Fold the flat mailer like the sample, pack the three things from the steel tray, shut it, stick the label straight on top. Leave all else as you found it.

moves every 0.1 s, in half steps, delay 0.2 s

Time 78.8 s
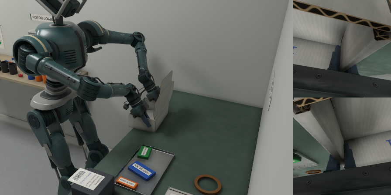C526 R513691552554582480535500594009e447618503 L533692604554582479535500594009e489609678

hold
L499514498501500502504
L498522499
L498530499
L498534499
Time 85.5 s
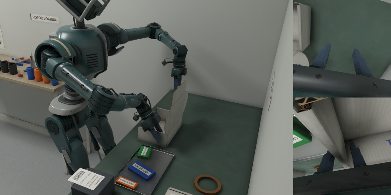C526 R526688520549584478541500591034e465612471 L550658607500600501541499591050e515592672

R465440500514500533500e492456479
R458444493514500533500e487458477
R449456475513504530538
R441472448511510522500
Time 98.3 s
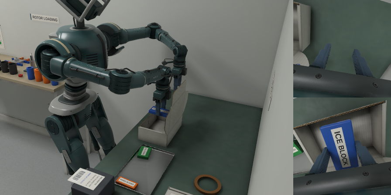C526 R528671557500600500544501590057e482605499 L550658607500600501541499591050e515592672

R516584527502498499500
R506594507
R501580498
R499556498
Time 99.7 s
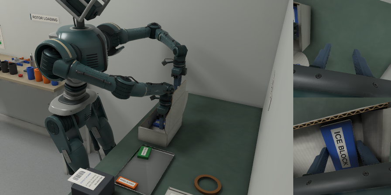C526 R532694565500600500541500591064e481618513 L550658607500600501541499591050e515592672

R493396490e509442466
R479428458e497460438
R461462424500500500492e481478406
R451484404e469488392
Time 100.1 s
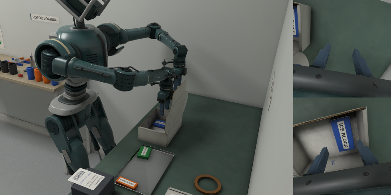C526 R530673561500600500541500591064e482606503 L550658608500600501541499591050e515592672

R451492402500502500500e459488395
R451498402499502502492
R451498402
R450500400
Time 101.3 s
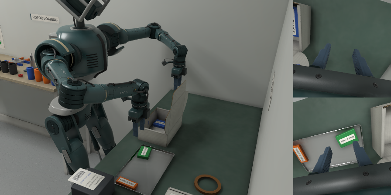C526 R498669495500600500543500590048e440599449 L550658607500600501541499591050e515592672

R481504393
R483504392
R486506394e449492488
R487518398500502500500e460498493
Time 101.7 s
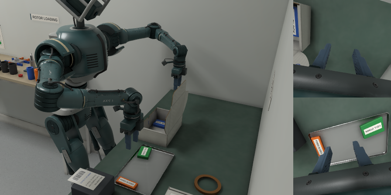C526 R492669472500600500544499590048e424599444 L550658607500600501541499591050e515592672

R487534406e472506496
R490564438
R497584474
R500560494
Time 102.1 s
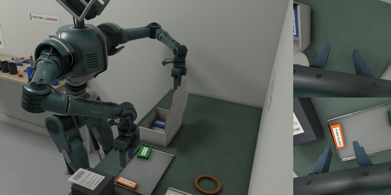C526 R489678452500600501544499590048e418600443 L550658607500600501541499591050e515592672

hold
hold
R501500502
hold
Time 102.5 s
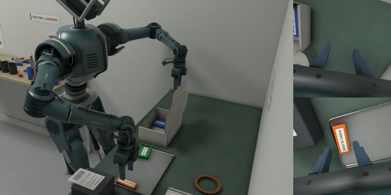C526 R489685451500600500544500590048e419603443 L550658607500600501541499591050e515592672

hold
hold
R502500499
hold
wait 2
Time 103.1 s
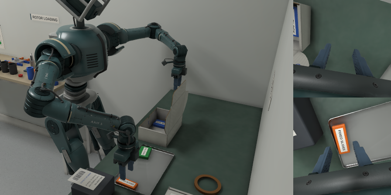C526 R490685451500600500544500590048e420603443 L550658607500600501541499591050e515592672

R500500500500458500540
R500500500500416500540
R500500500500400500540e502492499
R500500500500400500538
R501500502499400498500
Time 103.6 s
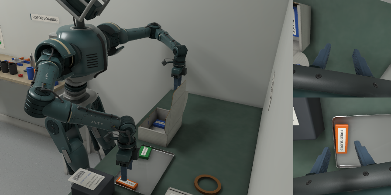C526 R490685452500600500505500600064e420603443 L550658607500600501541499591050e515592672

R500500500501400498500
R500500500500400500500
R500500500500406500500e506494500
R500500500500442500500
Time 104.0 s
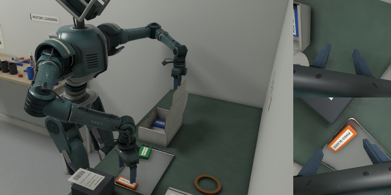C526 R490685452500600500442500581096e420603443 L550658607500600501541499591050e515592672

R500500500500480500500
hold
R500500500
hold
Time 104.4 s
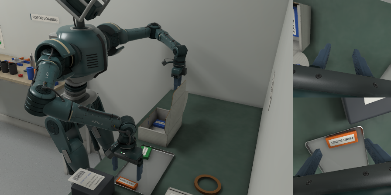C526 R490685452500600500412500547098e420602443 L550658607500600501541499591050e515592672

hold
hold
R499500498
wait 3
R502526499500498500494
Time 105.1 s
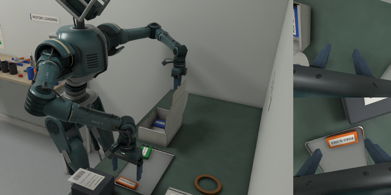C526 R490685451500600500412500548098e420602443 L550658607500600501541499591050e515592672

R504552499
R502548499
R500530500
R500522500
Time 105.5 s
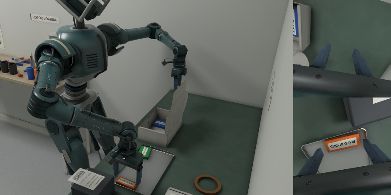C526 R490693451499600500412499547092e423605444 L550658607500600501541499591050e515592672

R500520500
R500512500
hold
hold
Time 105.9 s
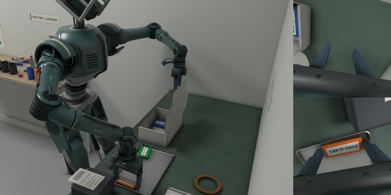C526 R490697451500600500412500547092e424607444 L550658607500600501541499591050e515592672

R500500500500500500492
hold
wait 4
R500500500500500500492
hold
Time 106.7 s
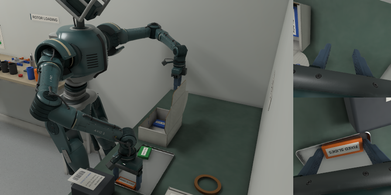C526 R490697451500600500412500547086e424607444 L550658607500600501541499591050e515592672

hold
hold
R500478500
R500454500
R500426500
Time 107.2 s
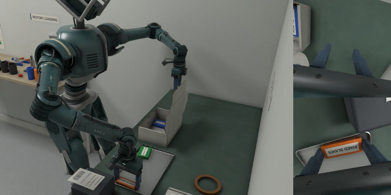C526 R490696451500600500412500547085e423606444 L550658607500600501541499591050e515592672

R501408502e479458492
R503402518
R504414541500498500500
R508444569
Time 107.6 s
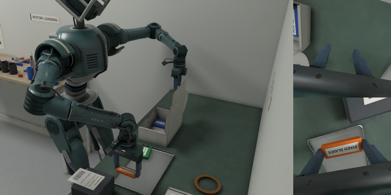C526 R490677453500600500412500547085e419599443 L550658607500600501541499591050e515592672

R510472593
R513490602501498502500
R516498604e558498514
R518500603500498500500e561500518
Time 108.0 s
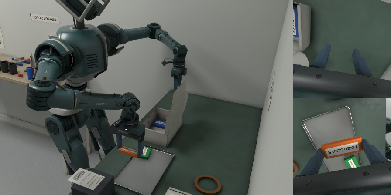C526 R492669469500600500411500546085e422597443 L550658607500600501541499591050e515592672

R520500603e567504524
R527502600500498500500e573504529
R537502598e580506537
R545502595500498500500e585506548
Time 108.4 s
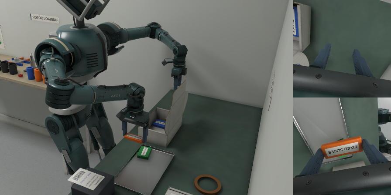C526 R498669495500600500410500545085e440597449 L550658607500600501541499591050e515592672

R548502594
R550504592502498499500
R552504593502498499500
R552504593
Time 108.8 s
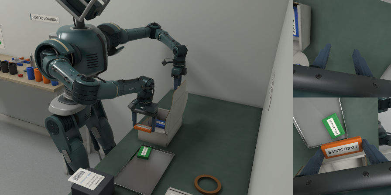C526 R508670516500600500410500543085e459599461 L550658607500600501541499591050e515592672

R550504592500498500500e565506579
R550504592e557502581
R549506590
R542526579
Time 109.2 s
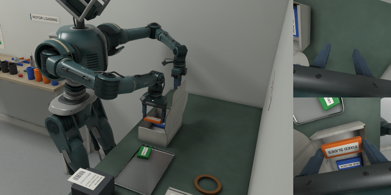C526 R520670536499600500409499542085e473601479 L550658607500600501541499591050e515592672

R533550563501498498500
R520578534
R507594508
R501584498
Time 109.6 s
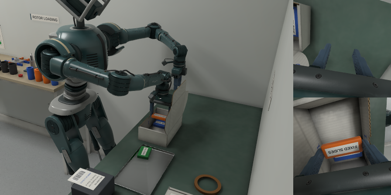C526 R527681550500600500409500541085e479609494 L550658607500600501541499591050e515592672

R499564498500500500500e498526515
R499544498e499516511
R499528498500500500510
R500514500500500500507
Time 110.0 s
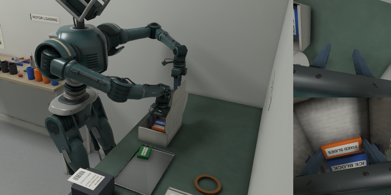C526 R527696550500600500409500542085e479616498 L550658607500600501541499591050e515592672

hold
hold
hold
hold
R499452498
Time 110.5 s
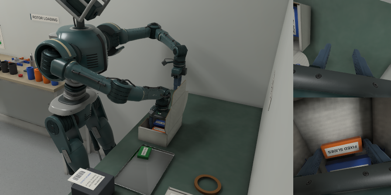C526 R527698550500600500409500542092e478617498 L550658607500600501541499591050e515592672

R499406498
R499388496500502500500
R493396490500506500500e502440472
R480428466500518500500
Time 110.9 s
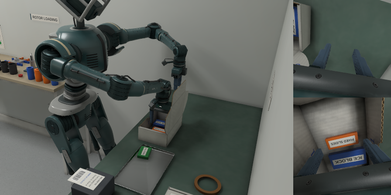C526 R527681550500600500409500542092e479609494 L550658607500600501541499591050e515592672

R469464442500532500497
R463488432501538502500
R463494432499538502500
R464498433498538501500
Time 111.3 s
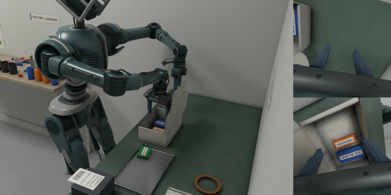C526 R521671539500600500420500560089e474602481 L550658607500600501541499591050e515592672

R464498433500538500500
R463498432501538502500e454490443
R463496432501538502500
R464496433500538500500
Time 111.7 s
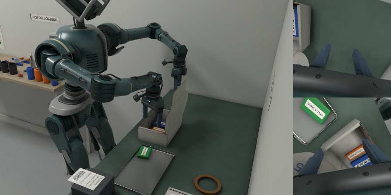C526 R513670524500600500441500581089e465601467 L550658607500600501541499591050e515592672

R464498433498538501500
R464498433498538501500
R464496433500538500500
R465496437501538502500
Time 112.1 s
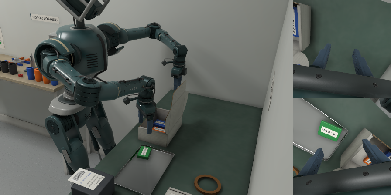C526 R505669509500600500467500594089e452600456 L550658607500600501541499591050e515592672

R471498444501538502500e452490472
R489500462500538500500
R508504483500536500500
R530518510498536501500
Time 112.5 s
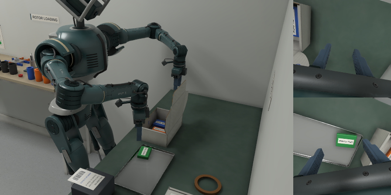C526 R499669497500600500496500600089e442599450 L550658607500600501541499591050e515592672

R544534531498536501500
R535566527500524500500
R516588512500510500500
R503562503
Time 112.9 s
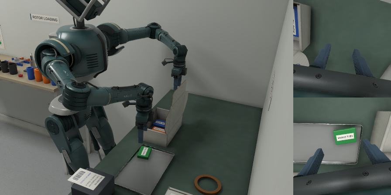C526 R506677501500600500520500598089e449604455 L550658607500600501541499591050e515592672

R501520502
hold
R500500500
R500504500500500500492
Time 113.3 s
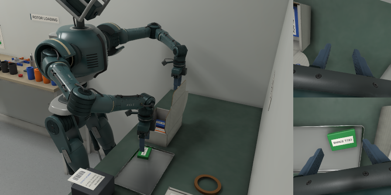C526 R507685501500600500522500598089e450609456 L550658607500600501541499591050e515592672

R496528501500504500500
R494550502500506500500e502518506
R496546501
R500528500
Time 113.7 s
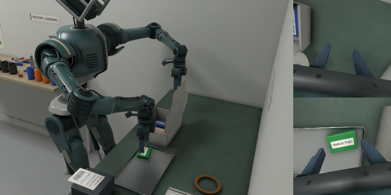C526 R506691502500600500524500597081e451611457 L550658607500600501541499591050e515592672

R498522501
R500520500
R502512499
R500504500
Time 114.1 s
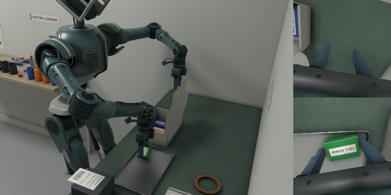C526 R506696502500600500524500597081e451613458 L550658607500600501541499591050e515592672

hold
R500500500500500500492
hold
hold
R500500500500500500492
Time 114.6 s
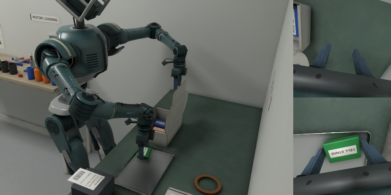C526 R506697502500600500524500597076e451614458 L550658607500600501541499591050e515592672

hold
hold
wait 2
R500478500
R500452500
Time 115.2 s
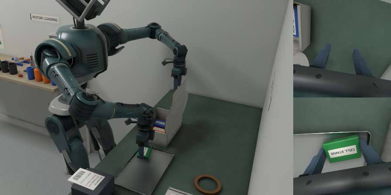C526 R506697502500600500524500597074e451614458 L550658607500600501541499591050e515592672

R500424500
R497404497e491450482
R486400489500490500500e481442476
R475412480501480502500
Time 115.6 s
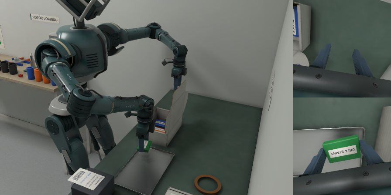C526 R506682501500600500524500597074e449606455 L550658607500600501541499591050e515592672

R470444475501472502500
R470478475500466500500
R480496489500462500500
R494500508500462500500
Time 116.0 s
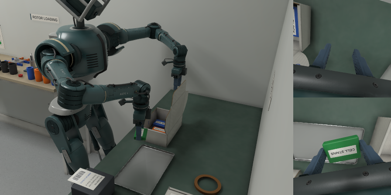C526 R500669497500600500504500600074e442599450 L550658607500600501541499591050e515592672

R508502529500462500500
R518504541500462500500
R526504547500462500500
R529502550500462500500
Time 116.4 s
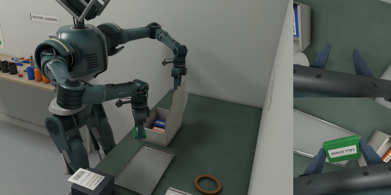C526 R501669502500600500475500597074e446600452 L550658607500600501541499591050e515592672

R530502552500464500500
R530502552500464500500e548498536
R530504552500462500500e547496538
R530502552499462498500
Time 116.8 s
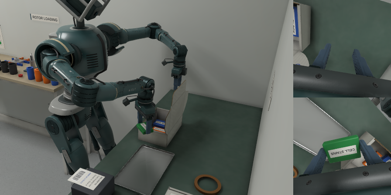C526 R507670513500600500448500586074e456600459 L550658607500600501541499591050e515592672

R530502554502462499500
R530504554502462499500
R530504552500462500500
R530506552500464500500
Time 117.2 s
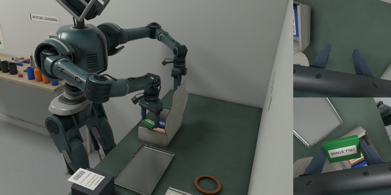C526 R514670525500600500425500566074e466601469 L550658607500600501541499591050e515592672

R527518550502464499500
R526538545501468498500
R516570525499482498500e516532535
R505594509e505544524
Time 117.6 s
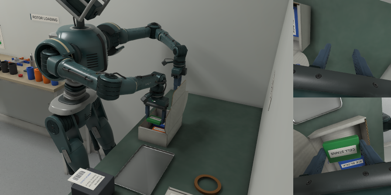C526 R519673535500600500411499546074e472603477 L550658607500600501541499591050e515592672

R501588502e499548517
R500570500e498536513
R499548498
R500530500500500500510
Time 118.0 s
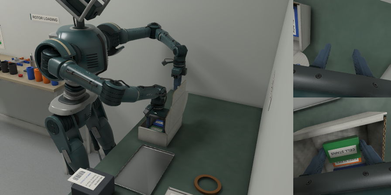C526 R521693537500600500409500542074e473614484 L550658607500600501541499591050e515592672

R500516500500500500507
hold
hold
hold
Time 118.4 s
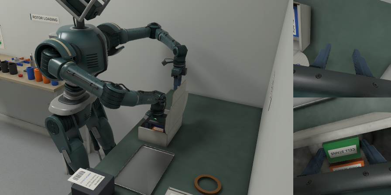C526 R521698537500600500409500542081e473616485 L550658607500600501541499591050e515592672

hold
R500452500 L489482462500500500540
R500406500 L478462423500500500540
R499390496 L472454410500500500540
R495398491501506502500e497444476 L472458410498500501540
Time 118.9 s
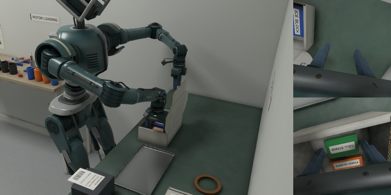C526 R521687537500600500409500542081e473611482 L548654599500600501541499591064e519591667

R491424482502520501500e489456470 L476462409498500501537
R485454471505532503529e482474466 L481468408
R483476463505536503500 L490478403
R483484463505536503500 L498490399e527486407
